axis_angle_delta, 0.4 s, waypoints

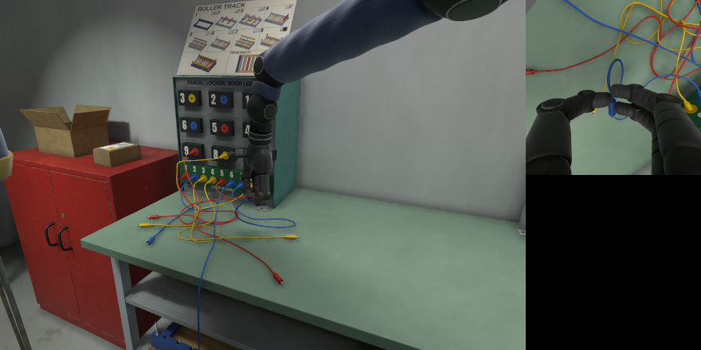R 679 -255 128, 10 12 -99, 70 69 15, 0, tips 0 -14 159, 15 4 160, -15 12 160. Base. Camera -42 -608 464, 86 40 -31, 42 -91 1

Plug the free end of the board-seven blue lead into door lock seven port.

position: 8.3 7.5 4.4; rotation: 0.18 -0.31 0.93 33.1; thumb: 0.0 1.3 -0.8; index: 0.0 -0.9 -0.5; middle: 0.0 -1.2 -0.6
base: 0.0 0.0 0.0
